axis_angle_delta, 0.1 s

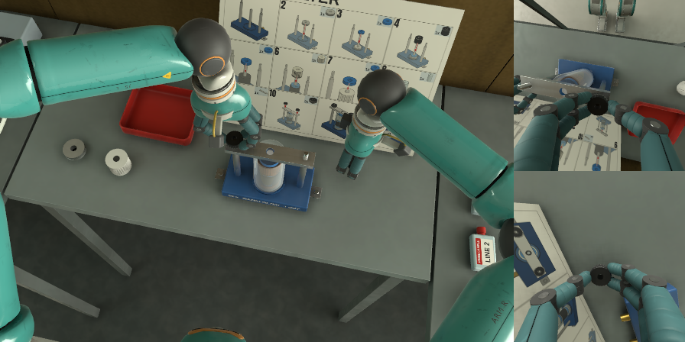R 549 -201 40, 0 0 -100, -94 35 0, 20, tips 0 -19 145, 12 19 146, -12 18 146. L 499 25 170, -1 -12 -99, -3 99 -12, 20, tips 0 18 144, 12 -18 147, -12 -18 147. Base. Camera 116 -65 905, 40 5 -91, 13 -99 0

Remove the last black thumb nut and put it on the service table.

right position: 0.0 0.1 0.1; rotation: 0.27 0.43 -0.86 0.1; gripper: 0.5; thumb: 0.0 1.6 -0.6; index: 0.0 -1.3 -0.5; middle: 0.0 -1.3 -0.5
left position: 0.1 0.1 0.4; rotation: 0.02 0.12 0.99 10.9; gripper: 0.4; thumb: 0.0 -2.0 -0.9; index: 0.0 1.6 -0.5; middle: 0.0 1.7 -0.7
base: 0.0 0.0 0.0
